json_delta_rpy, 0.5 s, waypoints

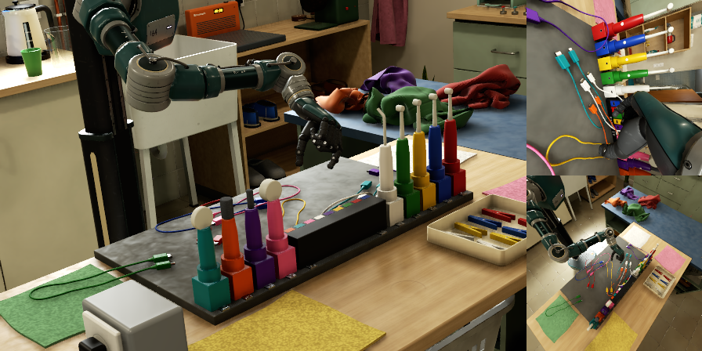R 612 -211 121, 0 -57 -82, 100 0 -1, 40, tips 15 5 125, 15 76 126, 6 43 75, -10 40 66, -22 39 60. Base. Camera 1261 -1770 710, -42 84 -34, 90 42 -8

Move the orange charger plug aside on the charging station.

{"arm": {"position": {"x": 48.4, "y": -15.5, "z": -53.0}, "rotation": {"roll": 0.2, "pitch": -0.4, "yaw": 0.2}, "grip": 0.17, "thumb": {"thumb_x": -0.1, "thumb_y": 19.4, "thumb_z": 0.1}, "index": {"index_x": 0.0, "index_y": -10.6, "index_z": 0.2}, "middle": {"middle_x": 0.0, "middle_y": 0.0, "middle_z": -0.1}, "ring": {"ring_x": 0.7, "ring_y": 0.1, "ring_z": -0.2}, "little": {"little_x": 0.6, "little_y": -0.7, "little_z": 0.3}}, "base": {"forward": 0.0, "left": -0.1, "turn_left": 0.0}}
